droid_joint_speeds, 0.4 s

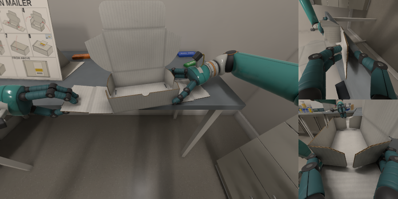R joints 48 23 -17 50 103 -89 -9, 490 -71 787, -20 93 -32, 98 20 -1, 126, tips 0 -79 144, 12 84 140, -12 80 143. L joints 5 51 -9 101 109 -53 -83, 400 242 790, 35 -82 -46, -9 46 -88, 29, tips 0 23 145, 12 -23 146, -12 -23 146. Torso joints 467. Base. Head 0 45. Camera 189 0 1018, 71 0 -71, 0 -100 0

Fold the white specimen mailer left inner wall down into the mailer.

[0.00, 0.00, 0.00, 0.00, 0.00, 0.00, 0.00, 0.00, 0.000, 0.000, -0.002, 0.000, 0.000, 0.000, 0.000, 0.002, 0.000, 0.00, 0.01, 0.02, 0.04, 0.01, 0.00, 0.03, 0.87, 0.000, -0.016, 0.000, 0.000, 0.014, 0.000, 0.000, 0.014, 0.000, 0.000, 0.000, 0.000, 0.000, 0.00, 0.00]
